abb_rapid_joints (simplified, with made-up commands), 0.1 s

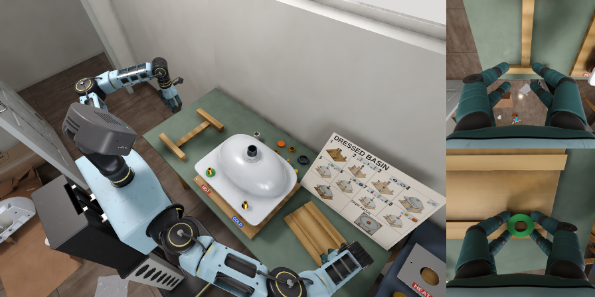R joints 78 72 -107 60 -78 64 -92, 439 -583 23, 0 0 -100, -21 -98 0, 29, tips 19 -22 131, 19 23 131, -19 23 131, -19 -23 131. L joints 131 79 -122 111 -80 95 -58, 414 370 249, 0 0 -100, 2 -100 0, 35, tips 19 25 131, 19 -25 131, -19 -25 131, -19 25 131. Torso joints 672. Base. Camera 91 -445 1013, 35 47 -81, 74 -67 -7
T_ROB_R: MoveAbsJ [78.4,71.9,-106.8,59.6,-78.3,64.4,-92.1], v10, fine, tool0;
T_ROB_R: g_MoveTo 28.9;
T_ROB_R: Set_thumb [18.6,-22.2,131.0];
T_ROB_R: Set_index [18.6,22.9,131.0];
T_ROB_R: Set_middle [-18.6,23.2,130.8];
T_ROB_R: Set_ring [-18.6,-22.6,131.1];
T_ROB_L: MoveAbsJ [131.3,79.0,-122.4,111.3,-80.2,94.9,-58.5], v10, fine, tool0;
T_ROB_L: g_MoveTo 34.5;
T_ROB_L: Set_thumb [18.6,25.4,131.2];
T_ROB_L: Set_index [18.6,-25.3,131.4];
T_ROB_L: Set_middle [-18.6,-25.0,130.7];
T_ROB_L: Set_ring [-18.6,24.6,131.1];
Set_torso [672.1];
Set_base [0.0,0.0,0.0];

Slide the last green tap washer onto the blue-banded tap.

T_ROB_R: MoveAbsJ [79.3,72.5,-106.7,60.6,-79.0,65.2,-91.5], v40, fine, tool0;
T_ROB_R: g_MoveTo 13.9;
T_ROB_R: Set_thumb [18.6,-18.8,130.5];
T_ROB_R: Set_index [18.6,17.8,130.4];
T_ROB_R: Set_middle [-18.6,19.2,129.9];
T_ROB_R: Set_ring [-18.6,-17.8,130.4];
T_ROB_L: MoveAbsJ [131.3,78.9,-122.4,111.3,-80.1,94.9,-58.4], v10, fine, tool0;
T_ROB_L: Set_ring [-18.6,25.0,131.4];
Set_base [0.0,-0.1,0.0];
